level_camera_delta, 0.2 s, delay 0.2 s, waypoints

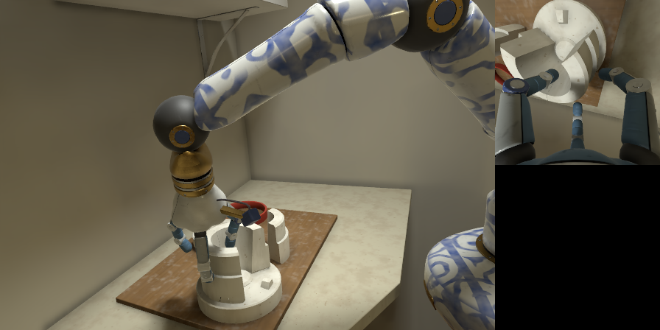R -100 298 519, -3 95 32, -84 15 -52, 71, tips 0 -41 147, 39 23 147, -39 23 146. Base. Camera 420, -3 27 96, 99 11 0

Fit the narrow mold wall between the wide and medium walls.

R503461501500501501496t500500500i497498500m503498500 B500500500
